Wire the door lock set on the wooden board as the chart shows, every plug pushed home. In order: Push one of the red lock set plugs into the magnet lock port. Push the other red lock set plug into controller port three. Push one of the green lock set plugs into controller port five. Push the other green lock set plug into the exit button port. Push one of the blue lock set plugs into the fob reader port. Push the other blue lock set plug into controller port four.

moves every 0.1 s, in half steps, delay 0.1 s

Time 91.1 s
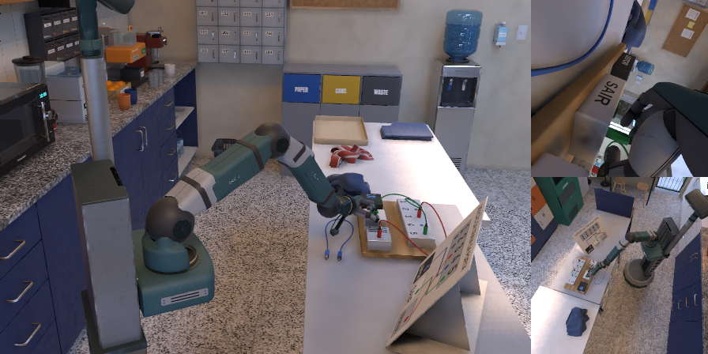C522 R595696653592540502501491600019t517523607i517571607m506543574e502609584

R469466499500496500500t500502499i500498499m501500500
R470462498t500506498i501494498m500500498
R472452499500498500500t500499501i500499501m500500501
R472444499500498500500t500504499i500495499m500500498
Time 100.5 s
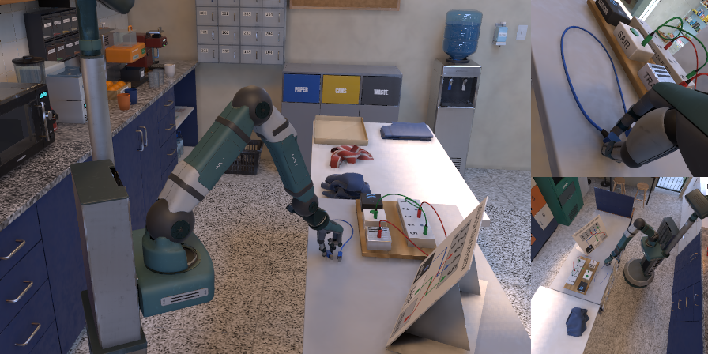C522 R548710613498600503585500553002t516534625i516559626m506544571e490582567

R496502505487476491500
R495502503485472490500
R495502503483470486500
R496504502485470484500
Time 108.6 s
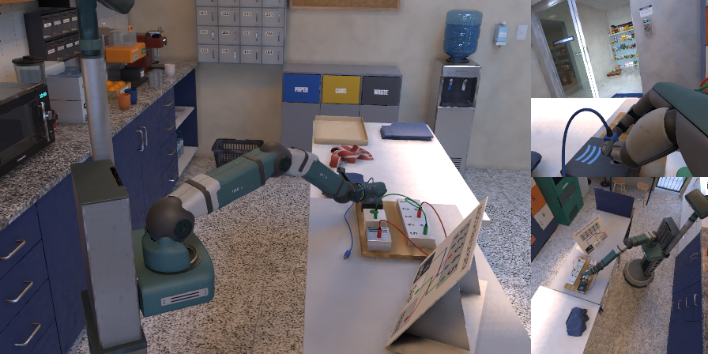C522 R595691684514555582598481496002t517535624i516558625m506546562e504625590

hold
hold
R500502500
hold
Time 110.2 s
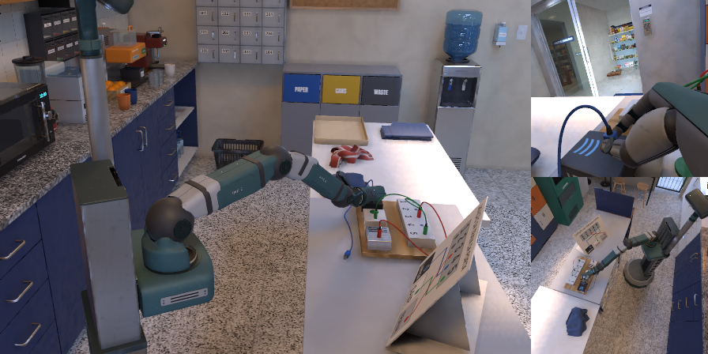C522 R595694684514554583598481496000t519536624i516557625m506546562e504627590

R499528502
hold
hold
Rt498531485
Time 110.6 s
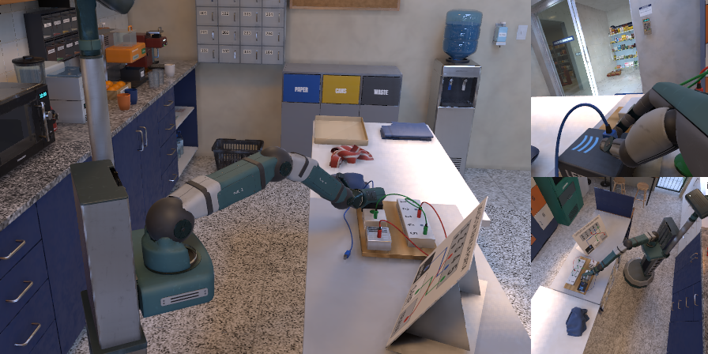C522 R595695684514554583598481496000t521537624i516557625m506546562e504628590

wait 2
R497520500
R499524502
R500526500
R500528500
Rt499533483
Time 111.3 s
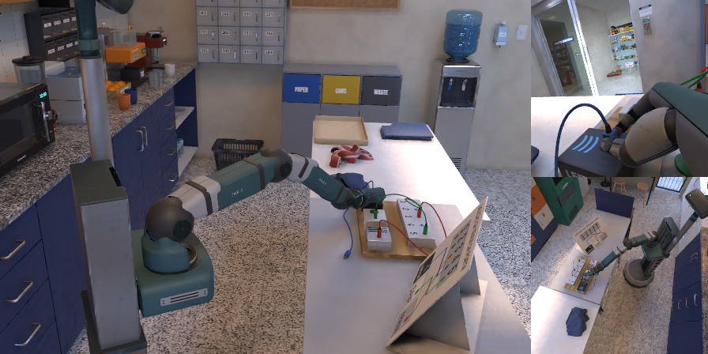C522 R595695684515554583598480496000t521537624i516557625m506546562e505629590

hold
hold
R499512502
R500502500
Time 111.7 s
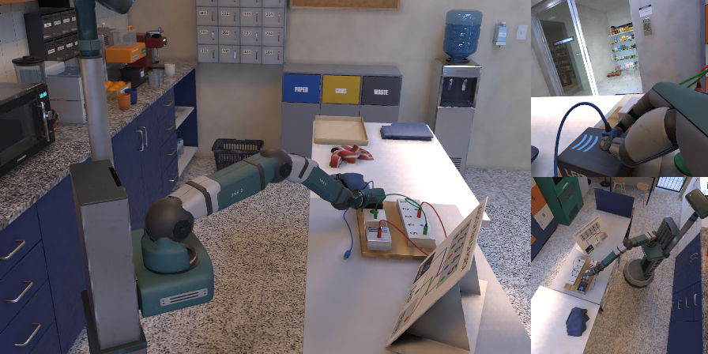C522 R595696684515554583598480496000t522538623i516558625m506546562e505629590

R502500501
Rt499525489i505475488
R500502500t500509497i502491497
Rt501499500i500501500
Rt500497500i499503500
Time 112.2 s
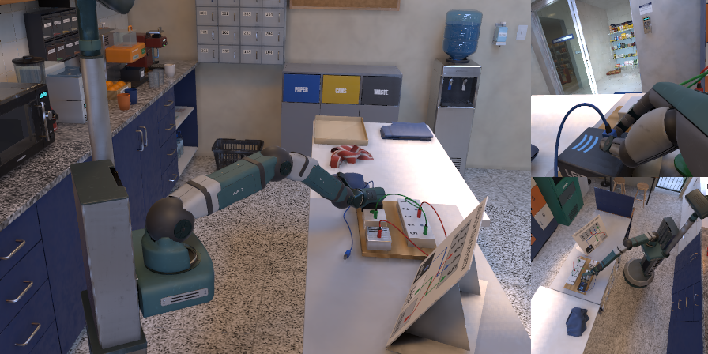C522 R595695684514555582598481496000t522537624i516558625m506546562e504628590

Rt500495500i499504500
Rt496488500i499511500m500499505
Rt495489500m500498507
Rt495493500i500506500m500499508
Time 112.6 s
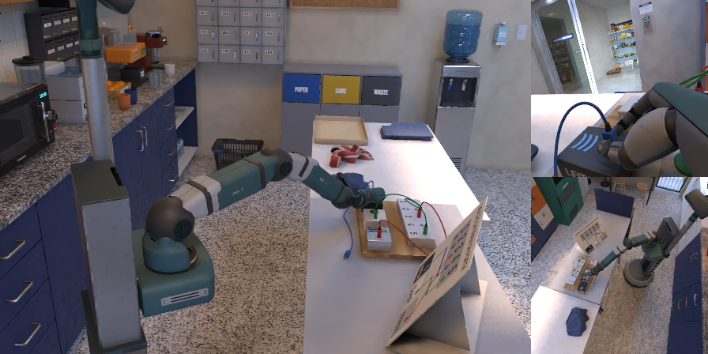C522 R595696684514555582598481496009t521531624i515564625m506545563e504628590

Rt496498500m500500504
Rm500501503
Rm500500502
Rm500500502
Rm500500502
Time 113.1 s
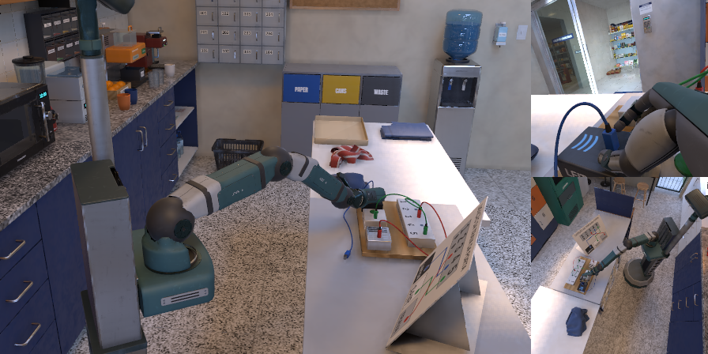C522 R595696684514555582598481496018t516524624i515570625m507544572e504628590

hold
Rm500500502
R500498497t499499500i500499500
R498484485500502500500t500506499i501493499m500499500
R495468472t501515497i502485496m500500497
R493448465500502500500t502523494i503477493m500500497
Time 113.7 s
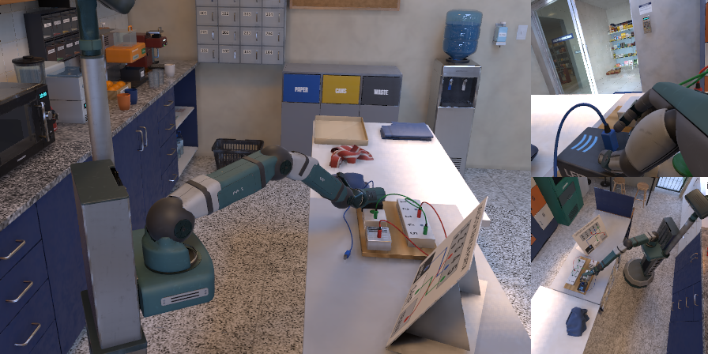C522 R595695683514555582598482495017t515525624i515569625m507544574e504626590

R492438464500504500500t500496501i499505501m500500501
R490422462499504502500t499488503
R484412454496504505500
R475420438493504508500
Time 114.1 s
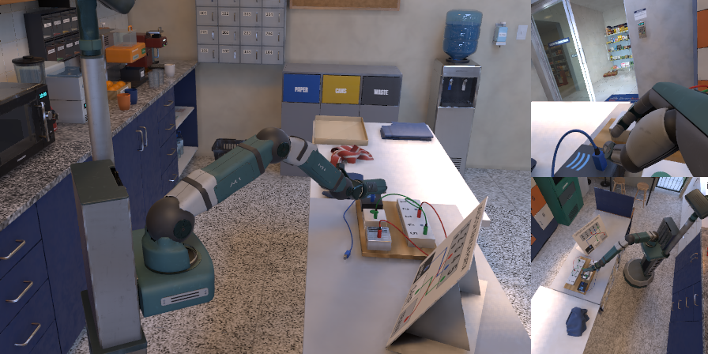C522 R594682675516555582598482493007t516531623i516563624m507544573e502611585

R462442422492506509500
R456468411491506511500
R454486404492506509500
R451496401492508509500
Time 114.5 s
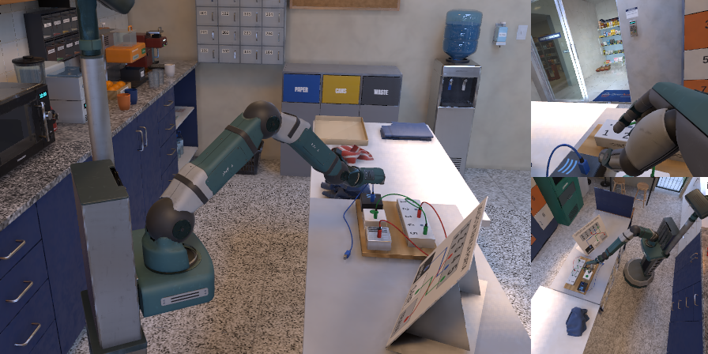C522 R587669659516560579599487490016t515525624i515568625m507544574e495591575

R451498401492508509500
R451500401492508509500
R452502403493508508500
R452510403493510508500
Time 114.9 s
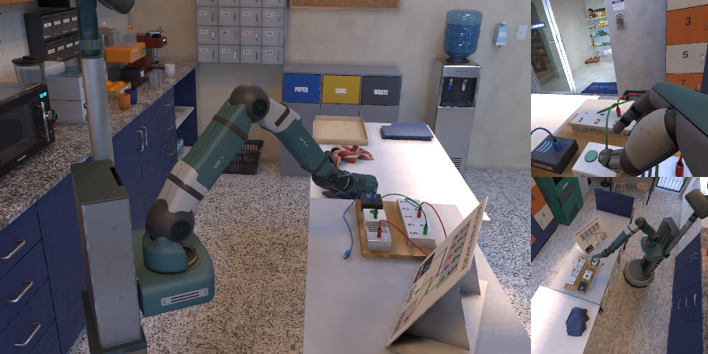C522 R577669638517564575598492485016t515525624i515568625m507544574e487579565

R456520408494510510500
R464532423495508509500
R474542442495506506500
R483552461496504505500
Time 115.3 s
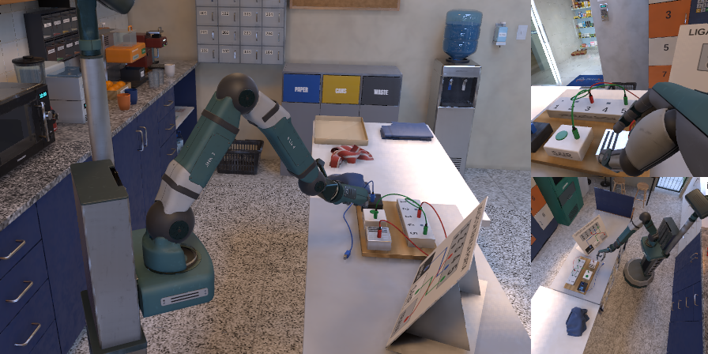C522 R567672620519568571598496478016t515525624i515568625m507544574e481572558

R488558474497504503500
R493562483497502503500
R497566492
R498566496
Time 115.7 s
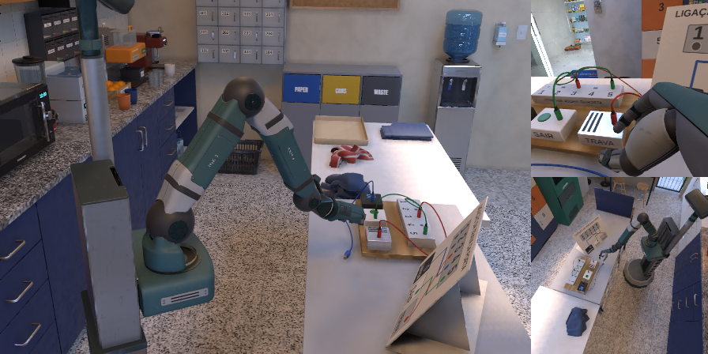C522 R565682614519569570597498476016t515525624i515568625m507544574e486575559

R498564496499500502500
R500560494
R500552494500502503500
R500532497
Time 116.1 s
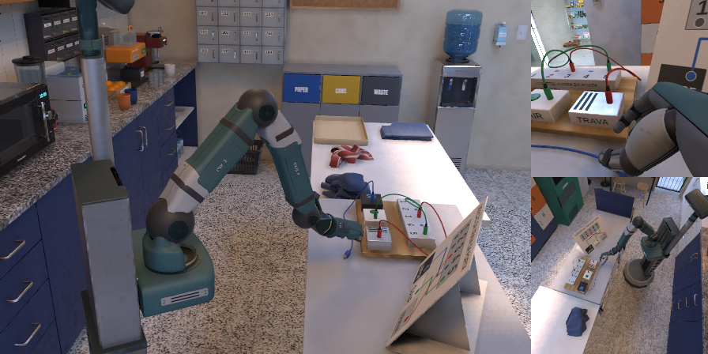C522 R564697612518570569597499476016t515525624i515568625m507544574e494583563

R498512499500500500500
R498500499
hold
R500502500
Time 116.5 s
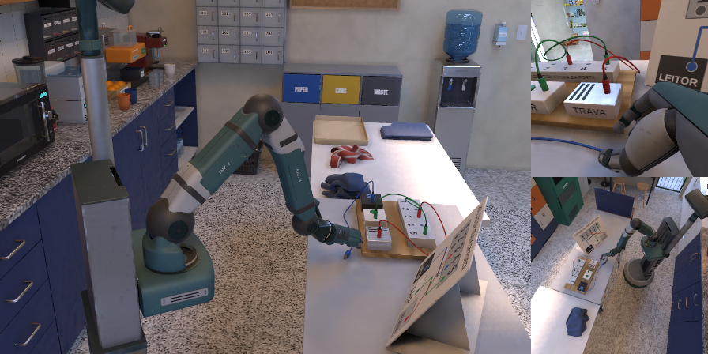C522 R564701612518570569597499476016t515525624i515568625m507544574e497586564

R501514498499500502500
R503526500
R503530500
R500528500
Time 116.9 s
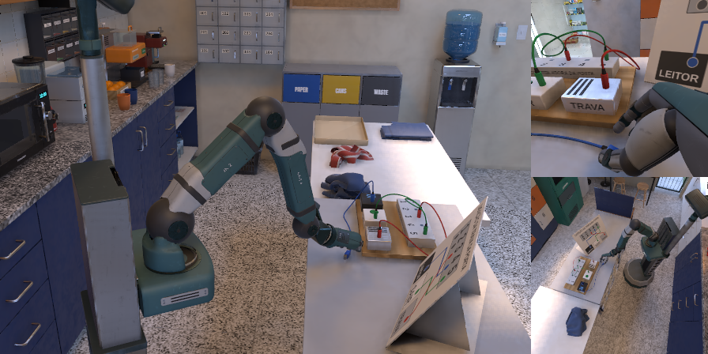C522 R564704612517571568597500476016t515525624i515568625m507544574e498588565

R500524500
R500520500
R501512498
hold
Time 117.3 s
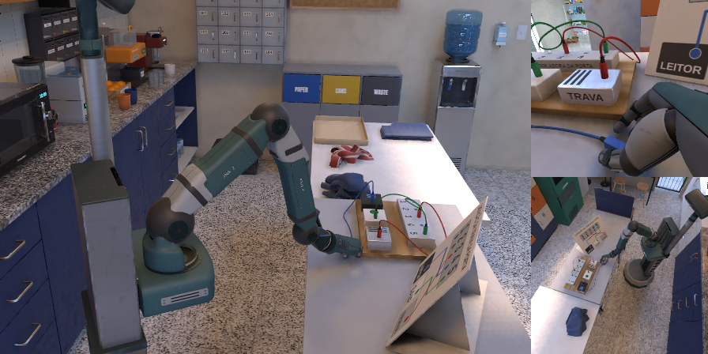C522 R564710612517571568597500476016t515525624i515568625m507544574e501592567

hold
Rt500505500i500496500
hold
Rt500505500i500496500
Rt500504500i500496500
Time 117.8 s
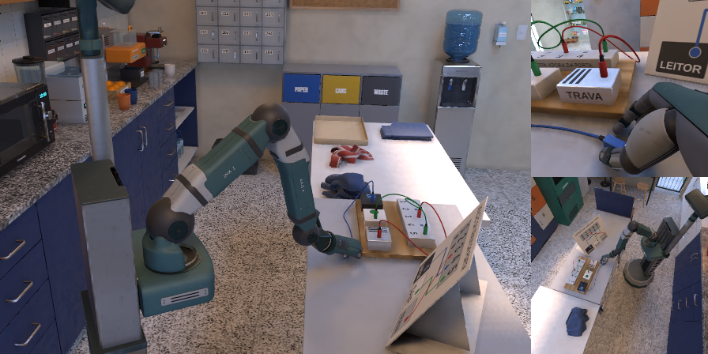C522 R564710612517571568597500476011t516528624i515565625m507544574e501592567

Rt499504500i500496500
Rt499504500i500496500
Rt500504500i501496500
Rt500505500i501496500
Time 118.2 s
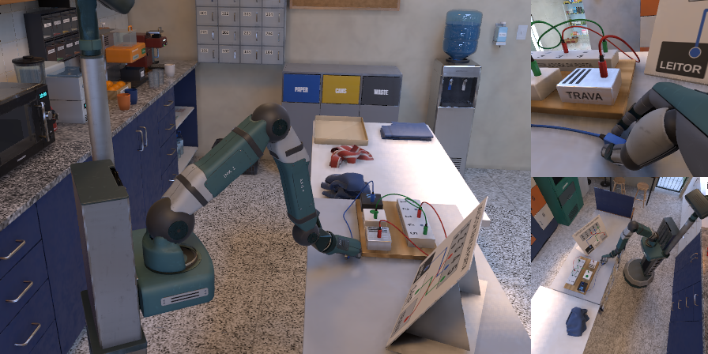C522 R564710612517571568597500476005t515533624i515561625m507544574e501592567

Rt500501499i500499499
Rt500502499i500498499m500500499
R500502500499500502500m500500498
R500500500493496502500t500504499i500496499m500500497
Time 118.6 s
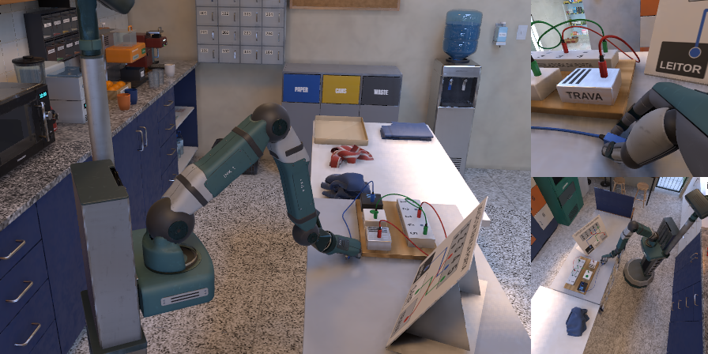C522 R564710612517571568597500476003t515534624i516560625m507544574e501592567

R500498503483490504500
R502496504475484504500
R505496504472482505500
R503496503475482504500
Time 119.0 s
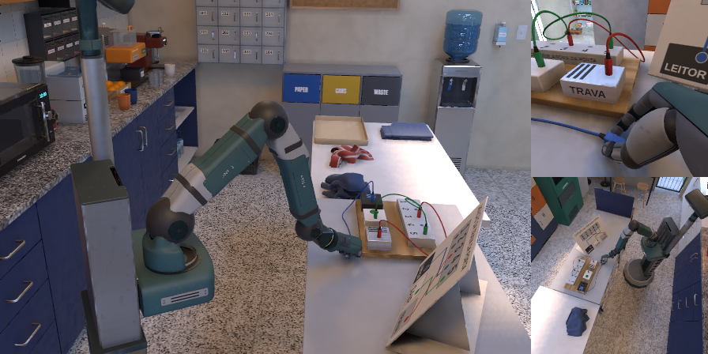C522 R564710612511578561598500482002t516535624i516560625m507544571e500590566

R502498504477482501500
R502498504476480500500
R503498505475478502500
R502498504476476500500
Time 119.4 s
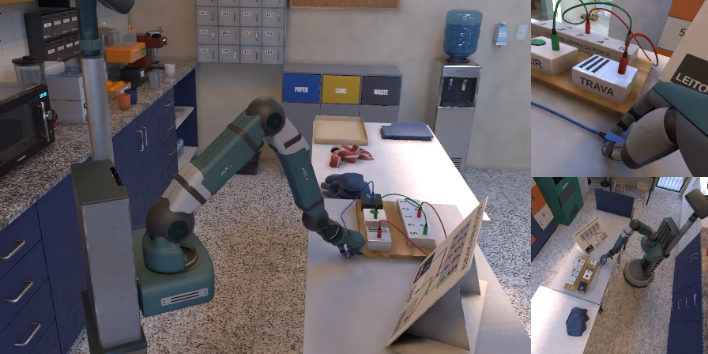C522 R565710612503588547600499495002t516535624i516560625m507544571e498588565

R502498504477476499500
R502498504480478498500
R502498504480478498500
R500498506480474496500
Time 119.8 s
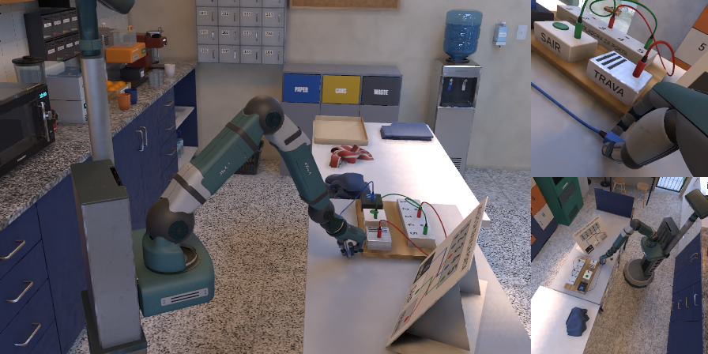C522 R565710613497595532599500512002t515535624i516560625m507544571e497587566

R500498506478472494500
R499500504478472494500
R500500503480474496500
R499500504484476494500
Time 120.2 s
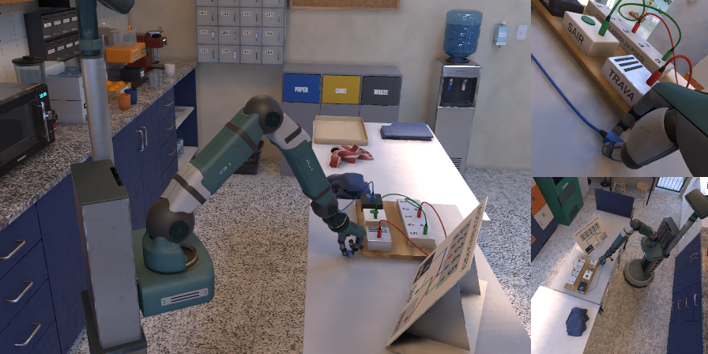C522 R565710613495599516595500531002t515535624i516560625m507544571e497587566

R499500504485476492500
R499500504484472491500
R497500503482470490500
R496500505481468489500
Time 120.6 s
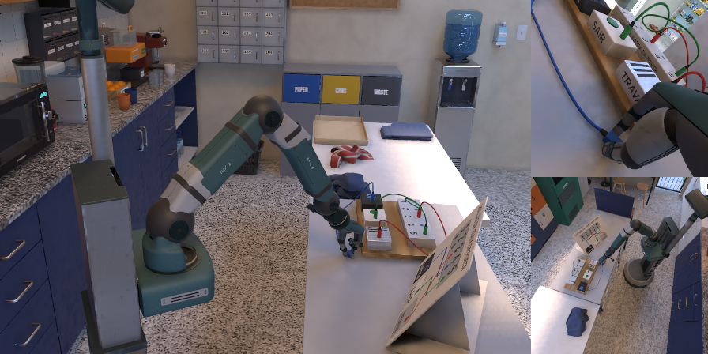C522 R565710613499600503588500548002t515535624i516560625m507544571e496587567

R496500505481468489500
R497500503482468487500
R496500502485470484500
R495500503486470482500
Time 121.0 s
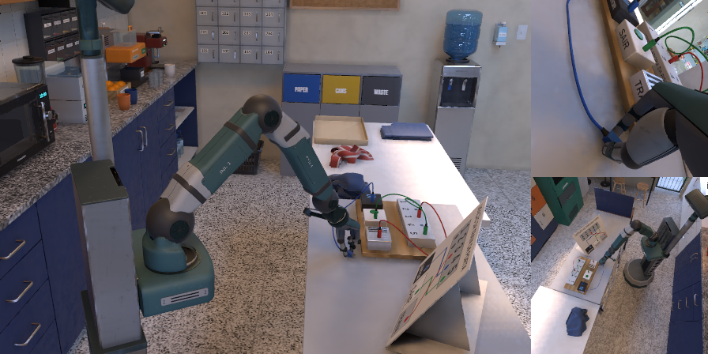C522 R565710613509599490574500567002t515535624i516560625m507544571e496587568

R495502503485470481500
R495502503485470481500
R496502502485470481500
R496502502486472480500
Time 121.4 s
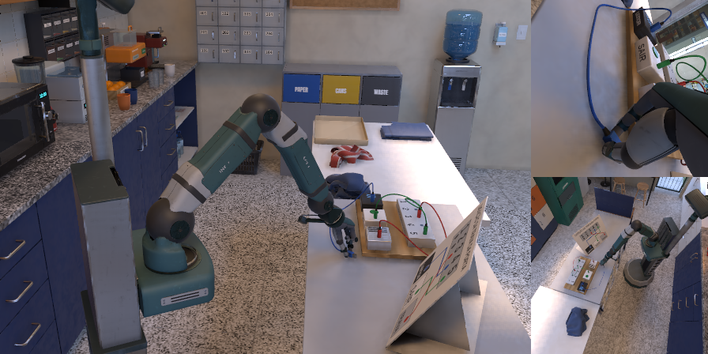C522 R564710614525595483557500582002t515535624i516560625m507544571e495587569

R494504500489474477500
R493504499490474475500
R493504499488474474500
R494504500490476472500
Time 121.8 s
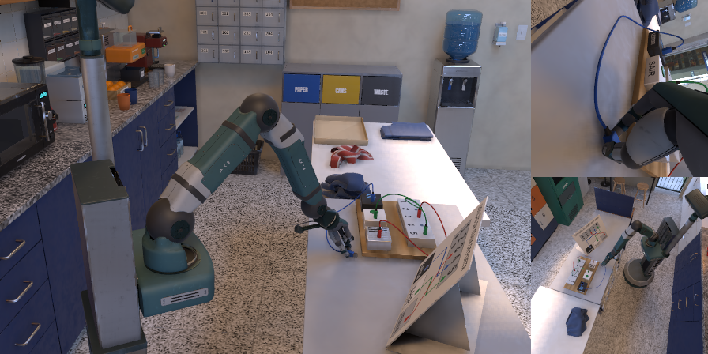C522 R564710614544588481540500592002t515535624i516560625m507544571e494587570

R494504500491476471500
R496506499491478471500
R494506498492480469500
R494506498494482468500
